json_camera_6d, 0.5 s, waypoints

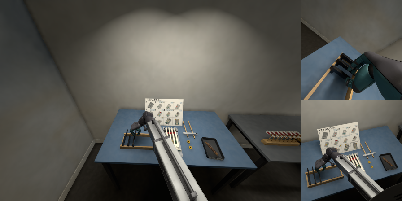R -132 297 888, 1 84 55, -100 -1 4, 19, tips 15 31 121, 24 65 123, 7 64 122, -9 31 78, -18 32 70. Base. Camera 872, 0 -83 -56
{"arm": {"position": [-0.132, 0.297, 0.888], "rotation": [-0.040, 0.546, -0.837, -0.999, -0.013, 0.039], "gripper": 0.019, "thumb": [0.015, 0.031, 0.121], "index": [0.024, 0.065, 0.123], "middle": [0.007, 0.064, 0.122], "ring": [-0.009, 0.031, 0.078], "little": [-0.018, 0.032, 0.070]}, "base": [0.000, 0.000, 0.000]}

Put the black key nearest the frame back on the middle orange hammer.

{"arm": {"position": [-0.152, 0.326, 0.910], "rotation": [-0.040, 0.554, -0.832, -0.999, -0.020, 0.034], "gripper": 0.019, "thumb": [0.015, 0.030, 0.121], "index": [0.024, 0.065, 0.123], "middle": [0.007, 0.064, 0.122], "ring": [-0.009, 0.031, 0.077], "little": [-0.018, 0.033, 0.071]}, "base": [0.000, 0.000, 0.000]}
